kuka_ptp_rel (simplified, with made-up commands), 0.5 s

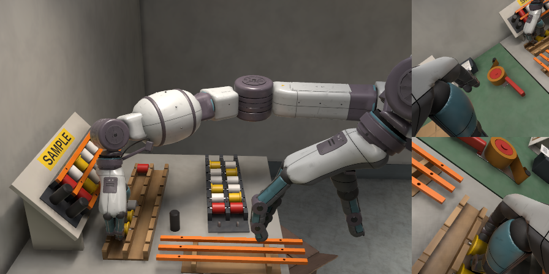R joints 123 11 -94 48 112 -75 -58, 914 25 38, 1 -25 -97, -3 97 -25, 14, tips 21 34 154, 23 84 155, 9 54 93. L joints 91 82 -15 130 88 -99 42, 520 398 335, 0 0 -100, -100 0 0, 119, tips 22 14 152, 30 -130 154, 6 -130 154. Torso joints 348. Base. Camera 654 929 726, 4 -91 -42, -100 -4 0

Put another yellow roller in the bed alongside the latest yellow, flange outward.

R: PTP_REL {A1 0.86, A2 0.17, A3 0.61, A4 0.36, A5 -0.06, A6 -0.97, A7 0.55}
R: GRIP(0.0)
R: SET_thumb({thumb_x 0.8, thumb_y 5.4, thumb_z -1.7})
R: SET_index({index_x 0.9, index_y -6.0, index_z -1.8})
R: SET_middle({middle_x 0.0, middle_y -1.4, middle_z -7.2})
L: PTP_REL {A1 -0.07, A2 0.17, A3 0.08, A4 0.08, A5 0.12, A6 0.11, A7 0.02}
